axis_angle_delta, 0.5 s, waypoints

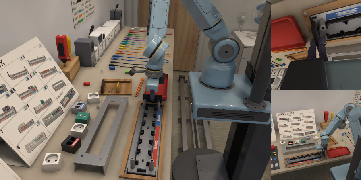R 356 217 908, 1 0 -100, 3 100 0, 7. Base. Camera 332 1052 1405, 10 -86 -50, -99 -12 1

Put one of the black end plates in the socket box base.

position: 0.0 0.0 -0.9; rotation: -0.79 0.62 0.00 0.7; gripper: 0.0
base: 0.0 0.0 0.0
